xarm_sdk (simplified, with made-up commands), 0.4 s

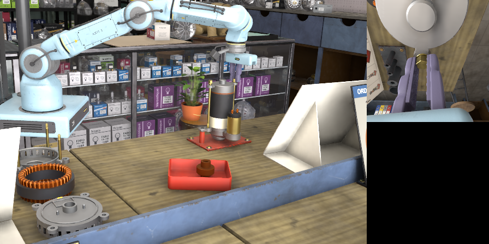R 750 -56 223, 0 -1 -100, -76 65 0, 12. Base. Camera 615 -1600 527, -2 96 -29, 100 3 3
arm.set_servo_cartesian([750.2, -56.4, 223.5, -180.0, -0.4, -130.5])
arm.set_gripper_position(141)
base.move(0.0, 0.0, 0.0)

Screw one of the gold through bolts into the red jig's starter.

arm.set_servo_cartesian([754.4, -54.0, 223.4, -179.6, 0.0, -179.1])
arm.set_gripper_position(0)
